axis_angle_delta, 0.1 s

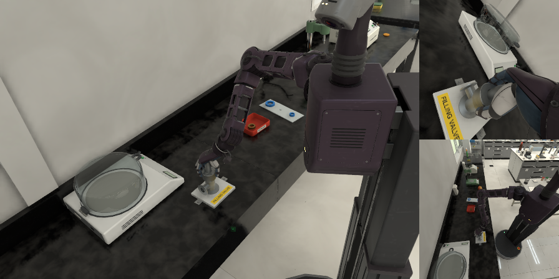R 447 -216 95, 0 1 -100, 100 0 0, 47, tips 13 9 105, 18 68 106, 4 69 106, -10 63 102, -23 64 91. Base. Camera 181 689 970, 21 -77 -60, -98 -18 -10

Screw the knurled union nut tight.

position: 0.0 -0.2 -0.1; rotation: -0.01 0.01 -1.00 30.0; gripper: 3.2; thumb: 0.0 1.6 -0.2; index: -0.1 -0.9 -0.1; middle: 0.0 -0.6 -0.1; ring: 0.0 -0.2 0.0; little: 0.0 0.1 0.0
base: 0.0 0.0 0.0
